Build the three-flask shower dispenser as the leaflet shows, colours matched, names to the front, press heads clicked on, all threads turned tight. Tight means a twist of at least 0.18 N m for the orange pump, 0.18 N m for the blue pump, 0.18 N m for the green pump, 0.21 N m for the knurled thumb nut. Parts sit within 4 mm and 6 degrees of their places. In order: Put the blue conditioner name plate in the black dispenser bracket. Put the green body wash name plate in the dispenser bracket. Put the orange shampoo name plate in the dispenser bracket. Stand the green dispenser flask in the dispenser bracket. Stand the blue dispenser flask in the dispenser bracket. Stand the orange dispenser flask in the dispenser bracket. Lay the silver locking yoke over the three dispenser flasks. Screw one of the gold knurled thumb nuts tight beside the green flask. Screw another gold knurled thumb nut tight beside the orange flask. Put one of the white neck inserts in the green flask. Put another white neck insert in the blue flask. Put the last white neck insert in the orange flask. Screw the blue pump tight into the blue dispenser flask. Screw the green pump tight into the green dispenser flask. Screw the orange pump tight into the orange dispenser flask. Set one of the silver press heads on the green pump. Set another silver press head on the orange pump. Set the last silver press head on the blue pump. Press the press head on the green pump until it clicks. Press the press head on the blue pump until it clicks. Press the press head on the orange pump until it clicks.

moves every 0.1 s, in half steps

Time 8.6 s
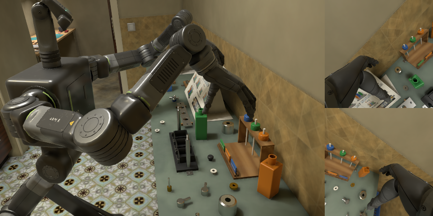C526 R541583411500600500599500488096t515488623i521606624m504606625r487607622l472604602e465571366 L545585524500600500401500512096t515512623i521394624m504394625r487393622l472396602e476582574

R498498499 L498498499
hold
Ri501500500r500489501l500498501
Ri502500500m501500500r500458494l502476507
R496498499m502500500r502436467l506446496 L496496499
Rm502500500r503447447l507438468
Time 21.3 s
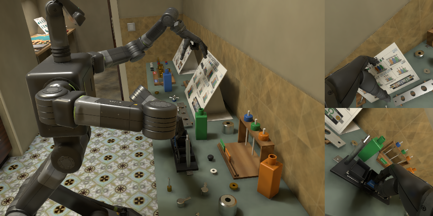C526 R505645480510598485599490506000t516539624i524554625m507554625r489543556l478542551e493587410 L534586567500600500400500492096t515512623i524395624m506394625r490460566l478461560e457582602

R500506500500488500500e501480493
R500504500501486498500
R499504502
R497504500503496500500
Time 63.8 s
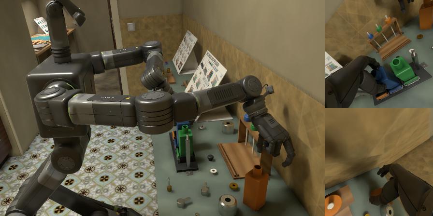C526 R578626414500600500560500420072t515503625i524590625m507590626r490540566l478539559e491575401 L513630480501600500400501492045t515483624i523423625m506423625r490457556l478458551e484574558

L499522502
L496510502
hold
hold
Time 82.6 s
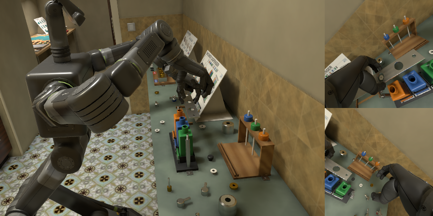C526 R521583443500600501600500508050t515514624i524579625m506579625r490540566l478539560e465553370 L521614498500600500400500492036t515480624i524429626m506429625r490457556l478459551e477567576

L460484413
L462496420
L469512436
L477524458
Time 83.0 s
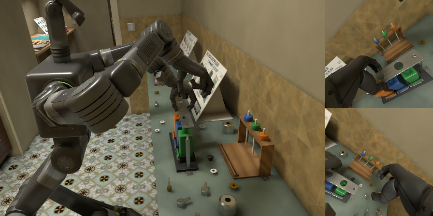C526 R521583442500600501600500508050t515514624i524579625m506579625r490540566l478539560e465553370 L514614483500600500400500492036t515480624i524429626m506429625r490457556l478459551e483566560

L487524481
L495518493
L497510500
hold
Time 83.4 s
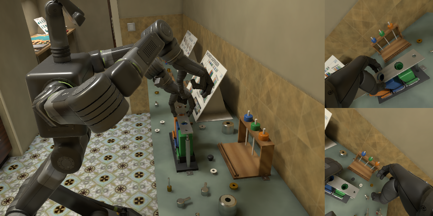C526 R521583443500600500600500508050t515514624i524579625m506579625r490540566l478539560e465553370 L513619480500600500400500492036t515480624i524429626m506429625r490457556l478459551e484569557

hold
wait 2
R497498503
R498498506 L499498504
R496498507
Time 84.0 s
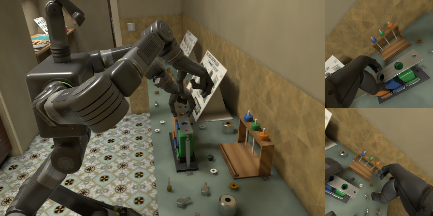C526 R521583443500600501600500508050t515514624i524579625m506579625r490540566l478539560e465553370 L513619480500600500400500492036t515480624i524429626m506429625r490457556l478459551e484569558

hold
L497496503
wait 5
Lt505464487
hold
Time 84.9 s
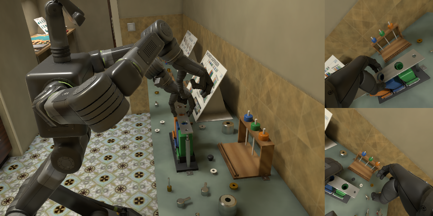C526 R521583443500600501600500508050t515514624i524579625m506579625r490540566l478539560e465553370 L513619480500600500400500492036t515480624i524429626m506429625r490457556l478459551e484569558

L499500502497500500500
L499506502493500499500e498506512
L499508502491502498500e497504513
L497508503
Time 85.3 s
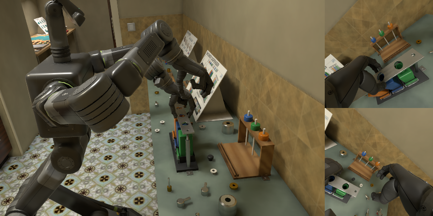C526 R521583443500600501600500508050t515514624i524579625m506579625r490540566l478539560e465553370 L513620480500600497400500493036t517479624i524429626m506429625r490457556l478459551e483570560

L499508502
L497510500
L497508500
L497508503
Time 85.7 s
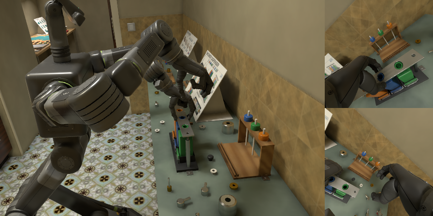C526 R521583443500600501600500508050t515514624i524579625m506579625r490540566l478539560e465553370 L513622480501600496400500493036t517479624i524429626m506429625r490457556l478459551e483571560

L497510503t502465488i497520494m499517494
L499512502
L499508502
L499508502
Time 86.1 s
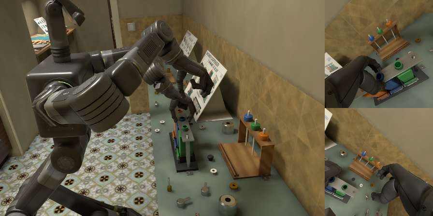C526 R521583443500600501600500508050t515514624i524579625m506579625r490540566l478539560e465553370 L513625480500600496400500493036t516479624i523429626m506429625r490457556l478459551e483572560

L496510502
L497496503
hold
L499498502
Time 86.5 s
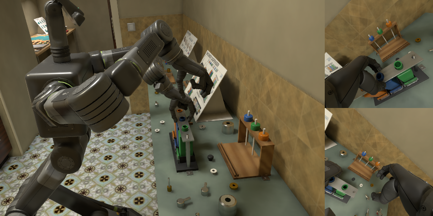C526 R521583443500600501600500508050t515514624i524579625m506579625r490540566l478539560e465553370 L513625480500600496400500493036t516480624i523429626m506429625r490457556l478459551e483573560

hold
hold
hold
L499500502498500499500
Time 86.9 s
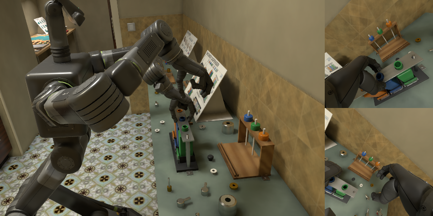C526 R521583443500600501600500508050t515514624i524579625m506579625r490540566l478539560e465553370 L513625480501600496400500493036t516480624i523429626m505429625r490457556l478459551e484573560

hold
L499500502
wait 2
L500500503
L499500504t502465487
hold
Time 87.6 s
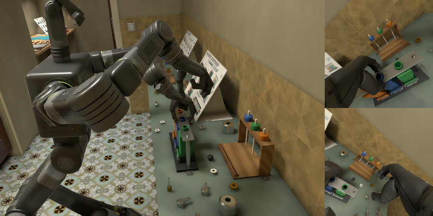C526 R521583443500600501600500508050t515514624i524579625m506579625r490540566l478539560e465553370 L514626480501600496400500493036t516479624i523429626m505429625r490457556l478459551e483573560

L496496502
L495496503
hold
L496496502
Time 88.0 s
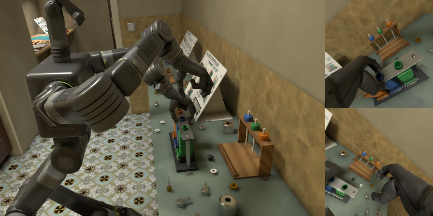C526 R521583443500600501600500508050t515514624i524579625m506579625r490540566l478539560e465553370 L513626480501600495400501493036t515479624i523429626m506429625r490457556l478459551e483573561

hold
L496496499
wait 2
L498498499
hold
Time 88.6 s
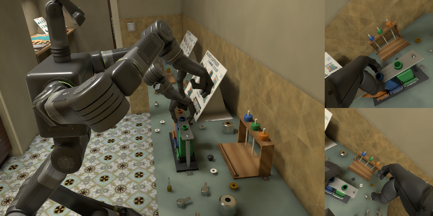C526 R521583443500600501600500508050t515514624i524579625m506579625r490540566l478539560e465553370 L513626480501600495400501493036t515479624i523429626m505429625r490457556l478459551e484573560

L499498502
L499496504
hold
L497496503
Lt502465488
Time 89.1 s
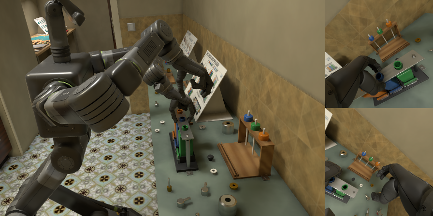C526 R521583443500600501600500508050t515514624i524579625m506579625r490540566l478539560e465553370 L513626480501600495400501493036t515479624i523429626m505429625r490457556l478459551e483573560

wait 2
L499502502
L497506503
L496504502
hold
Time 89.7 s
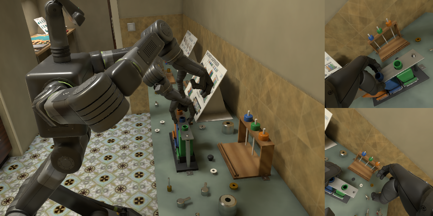C526 R521583443500600501600500508050t515514624i524579625m506579625r490540566l478539560e465553370 L513627480501600495400501493036t514479624i523429626m505429625r490457556l478459551e484574560

hold
hold
hold
L497500500
hold
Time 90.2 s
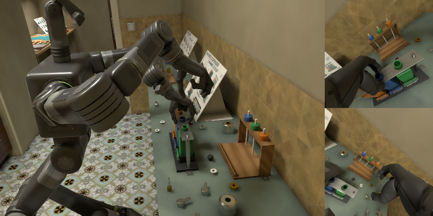C526 R521583443500600501600500508050t515514624i524579625m506579625r490540566l478539560e465553370 L513627480501600495400501493036t514479624i523429626m505429625r490457556l478459551e484574560

hold
Lt502473493i499515496m500513496
Lt500491499i500505499m500505499
Lt500501500i500499500m500499500
Lt500501500
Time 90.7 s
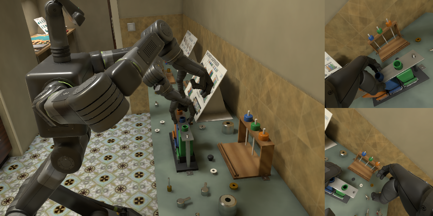C526 R521583443500600501600500508050t515514624i524579625m506579625r490540566l478539560e465553370 L513627480501600495400501493038t514481624i523428626m505428625r490457556l478459551e484574560

Lt500501499i500498500m500498500
Lt500501499i500498500m500497500
Lt500505500i500495500m500494500r500501501l500501501
Lt500506500i500493499m501490500r500501502
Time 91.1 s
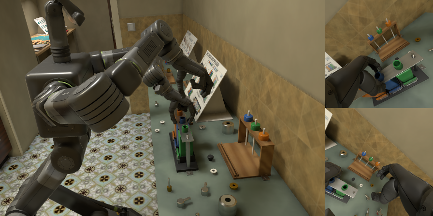C526 R521583443500600501600500508050t515514624i524579625m506579625r490540566l478539560e465553370 L513627480501600495400501493043t514483624i523425626m505425625r490457556l478459551e484574560

Li500495500m501490501r500501505l500501504
Lt501502500m501496500r500501504l501501504
Lm500501500r500501507l501501506
Lm500503500
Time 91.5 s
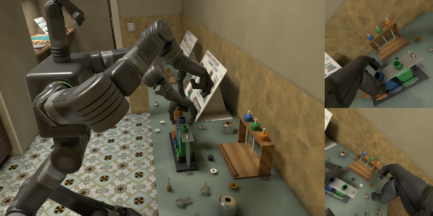C526 R521583443500600501600500508050t515514624i524579625m506579625r490540566l478539560e465553370 L513627480501600495400500493054t515487624i523420626m506417625r490459561l478460555e484574560

Lm500502500r500501505l500501504
Lr500500502l500500502
hold
L499494502t500499501
